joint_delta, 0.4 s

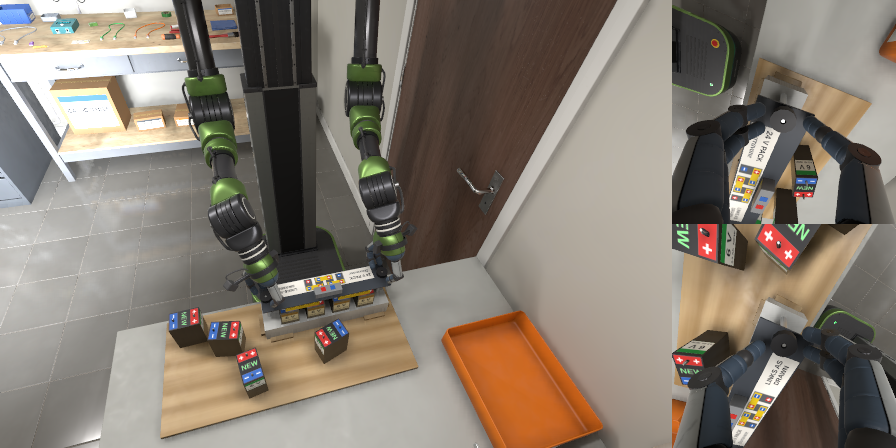R joints -3 13 76 21 -55 145, 602 -159 162, -1 0 -100, -86 -51 1, 41, tips 0 -30 146, 12 28 146, -12 28 147. L joints -12 13 76 -21 -55 -146, 602 145 163, 0 0 -100, 96 26 0, 41, tips 0 30 145, 12 -28 146, -12 -28 146. Torso joints 844. Base. Camera 1071 -144 901, -65 21 -73, 27 96 4

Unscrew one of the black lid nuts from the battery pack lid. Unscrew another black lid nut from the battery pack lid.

R478488512378553704499t500499499i500499500m500499500 L522489511625552294501t500500500i500500500m500500500 B500500500
